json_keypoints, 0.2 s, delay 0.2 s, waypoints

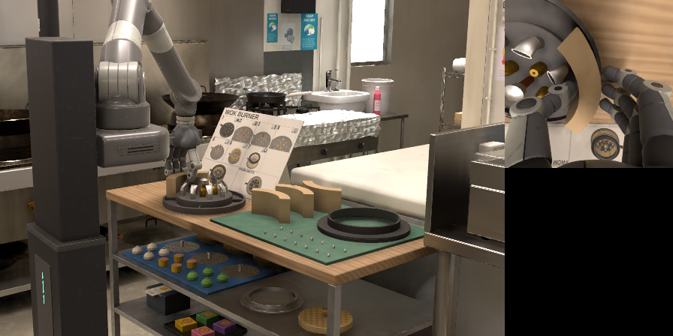R 464 389 78, -1 4 -100, -11 99 4, 41, tips 0 -33 176, 30 31 178, 0 31 178, -30 31 178. Camera -743 -1751 632, 56 80 -21, 82 -57 1
{"arm": {"points": [465.0, 384.4, 197.6, 467.1, 358.6, 76.6, 460.6, 418.8, 78.8], "thumb": [0.0, -32.7, 175.8], "index": [30.3, 30.7, 178.2], "middle": [0.0, 31.2, 178.2], "ring": [-30.3, 30.8, 177.7]}}

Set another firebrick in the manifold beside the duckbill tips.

{"arm": {"points": [464.6, 384.4, 205.4, 467.0, 359.0, 84.3, 460.7, 419.2, 86.7], "thumb": [0.0, -33.6, 175.8], "index": [30.3, 30.9, 178.4], "middle": [0.0, 32.2, 178.1], "ring": [-30.3, 31.4, 178.5]}}
